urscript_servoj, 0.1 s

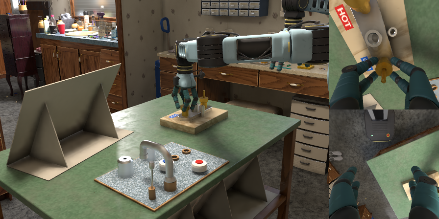R joints 101 7 -82 101 102 -97 5, 343 61 1085, 0 0 -100, 0 100 0, 112, tips 19 -66 131, 19 66 131, -19 66 131, -19 -66 131. L joints 84 58 -91 76 -92 83 -156, 537 389 926, 0 1 -100, -99 -11 0, 25, tips 18 21 131, 19 -20 131, -19 -20 131, -19 20 131. Torso joints 719. Base. Camera -618 1008 1356, 86 -40 -32, -43 -90 -3
servoj([1.7614, 0.1275, -1.4297, 1.7634, 1.7884, -1.6943, 0.0921]) # right
rq_move(0) # right
set_thumb([0.019, -0.066, 0.131]) # right
set_index([0.019, 0.066, 0.131]) # right
set_middle([-0.019, 0.066, 0.131]) # right
set_ring([-0.019, -0.066, 0.131]) # right
servoj([1.4607, 1.0107, -1.5947, 1.3249, -1.6080, 1.4405, -2.7172]) # left
rq_move(198) # left
set_thumb([0.018, 0.021, 0.131]) # left
set_index([0.019, -0.020, 0.131]) # left
set_middle([-0.019, -0.020, 0.131]) # left
set_ring([-0.019, 0.020, 0.131]) # left
set_torso([0.719])
set_base([0.000, 0.000, 0.0000])

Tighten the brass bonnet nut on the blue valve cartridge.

servoj([1.4605, 1.0092, -1.5948, 1.3232, -1.6078, 1.4408, -2.7151]) # left
rq_move(187) # left
set_thumb([0.018, 0.023, 0.131]) # left
set_index([0.019, -0.024, 0.131]) # left
set_middle([-0.019, -0.023, 0.131]) # left
set_ring([-0.019, 0.023, 0.131]) # left
